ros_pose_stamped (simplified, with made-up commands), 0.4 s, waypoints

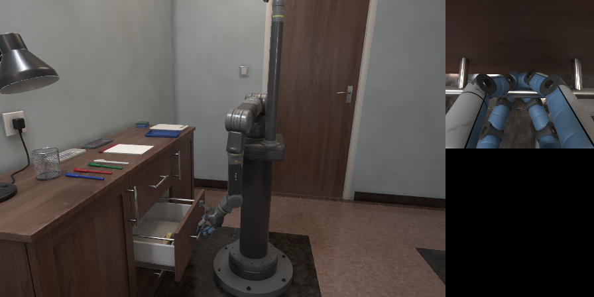R 250 300 416, 65 3 -76, -53 -70 -48, 0, tips 0 -10 148, 6 -2 146, 1 5 146, -6 -2 146. Camera -62 1479 1164, 17 -95 -26, -98 -18 2
pose: {position: {x: 0.2497, y: 0.2997, z: 0.4161}, orientation: {x: -0.868, y: 0.357, z: -0.312, w: 0.145}}
gripper: {position: 0.0000}
thumb: {thumb_x: 0.0000, thumb_y: -0.0098, thumb_z: 0.1480}
index: {index_x: 0.0063, index_y: -0.0019, index_z: 0.1460}
middle: {middle_x: 0.0008, middle_y: 0.0049, middle_z: 0.1458}
ring: {ring_x: -0.0062, ring_y: -0.0019, ring_z: 0.1463}

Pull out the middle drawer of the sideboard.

pose: {position: {x: 0.1716, y: 0.2998, z: 0.4149}, orientation: {x: -0.870, y: 0.355, z: -0.310, w: 0.144}}
thumb: {thumb_x: 0.0000, thumb_y: 0.0201, thumb_z: 0.1268}
index: {index_x: -0.0286, index_y: -0.0003, index_z: 0.1173}
middle: {middle_x: -0.0001, middle_y: -0.0294, middle_z: 0.1170}
ring: {ring_x: 0.0292, ring_y: -0.0002, ring_z: 0.1165}
